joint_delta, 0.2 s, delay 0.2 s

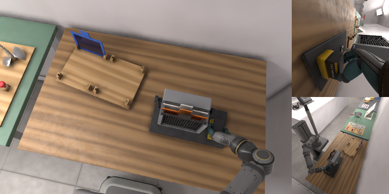R joints 71 60 40 56 21 77 -158, 508 -318 61, 69 -1 -72, 0 100 -2, 33, tips 6 18 103, 18 64 106, 4 64 106. Torso joints 509. Base. Camera 261 -81 923, 35 7 -94, 20 -98 0

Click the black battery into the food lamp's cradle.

R497514496500495493490486t509537485i499474492m500484495 B500500500
